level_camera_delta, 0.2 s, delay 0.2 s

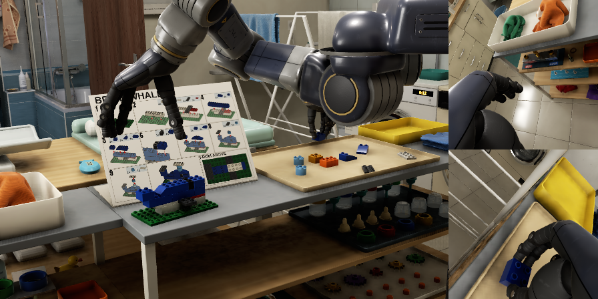R 309 436 1863, 0 100 0, 79 0 62, 27, tips 15 25 125, 24 67 126, 6 67 125, -10 40 66, -21 39 59. L -130 195 892, 0 100 0, 92 0 -39, 96, tips 15 12 123, 21 -106 124, 4 -106 125, -13 -107 122, -28 -104 102. Base. Camera 487, -1 25 97, 100 3 0

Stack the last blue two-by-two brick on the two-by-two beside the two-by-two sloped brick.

R463471428500485500484t502527491i498485495m499488495r500500496l501500495 L500500500500500500500 B500500500
